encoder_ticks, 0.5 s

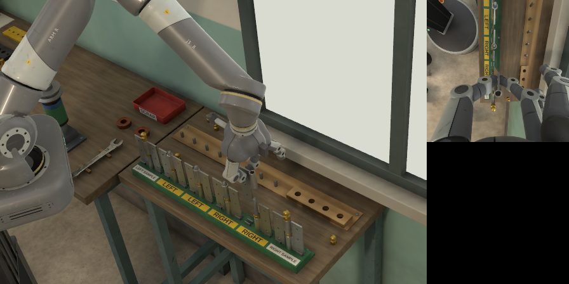R joints -26 47 -51 110 -104 -69 112, 556 -63 215, -1 21 -98, 86 50 10, 0, tips 0 -12 175, 30 94 176, 0 8 177, -30 95 176. Torso joints 945. Camera 302 -1243 1365, 12 75 -65, 95 -27 -14
1753,2581,1472,3295,866,1266,3325,0,0,-12,175,30,94,176,0,8,177,-30,95,176,945

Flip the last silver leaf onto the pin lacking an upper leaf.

1796,2611,1506,3290,899,1264,3288,0,0,10,164,30,95,176,0,-25,158,-30,95,176,945
